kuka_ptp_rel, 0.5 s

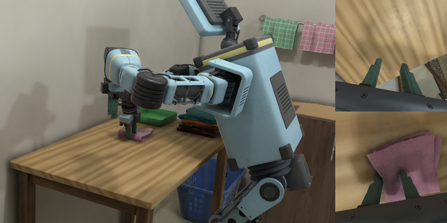R joints 104 -5 -97 66 77 -95 72, 506 26 820, 0 -27 -96, -1 -96 27, 37. L joints 126 73 -88 118 -82 99 -89, 417 367 1012, 0 0 -100, -71 71 0, 39. Torso joints 414. Base. Camera -375 1755 1461, 37 -89 -26, -91 -40 8

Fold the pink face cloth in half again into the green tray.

R: PTP_REL {A1 -0.06, A2 0.13, A3 -0.06, A4 -0.12, A5 0.10, A6 -0.28, A7 -0.36}
R: GRIP(27.7)
